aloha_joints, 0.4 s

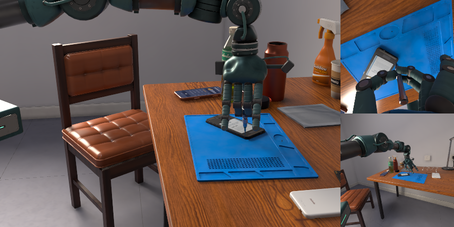R joints -40 71 31 19 74 91, 674 479 64, 9 -4 -99, 34 -94 7, 0, tips 0 -11 128, 35 95 135, 12 6 130, -12 6 130, -35 88 140. Camera 1051 -299 404, -57 73 -37, 79 61 -1
[-0.693, 1.241, 0.541, 0.330, 1.295, 1.597, 0.00, 0.000, -0.011, 0.128, 0.035, 0.095, 0.135, 0.012, 0.006, 0.130, -0.012, 0.006, 0.130, -0.035, 0.088, 0.140]

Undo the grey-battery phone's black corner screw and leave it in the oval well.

[-0.692, 1.233, 0.555, 0.324, 1.290, 1.601, 0.00, 0.000, -0.007, 0.126, 0.035, 0.095, 0.135, 0.012, 0.003, 0.128, -0.012, 0.003, 0.128, -0.035, 0.093, 0.137]
